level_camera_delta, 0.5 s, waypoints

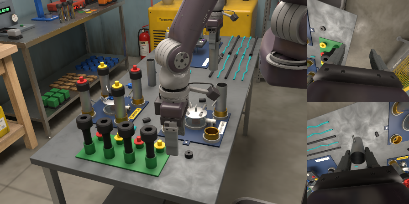R 247 447 1311, 0 100 0, -44 0 -90, 42. L 29 451 612, 0 100 0, -27 0 -96, 74. Base. Camera 681, -3 48 87, 100 6 0

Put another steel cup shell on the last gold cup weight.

R482466392500432500494 L500500500500500500500 B500500500
